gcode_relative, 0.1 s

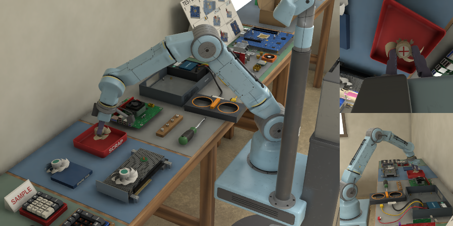R 555 363 66, 27 18 -95, 57 -82 0, 30. Camera -427 1463 1017, 45 -72 -52, -85 -52 -2

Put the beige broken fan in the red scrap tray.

G91 G1 X0.3 Y-0.1 Z-5.3 A0.0 B0.0 C0.0 S0.0
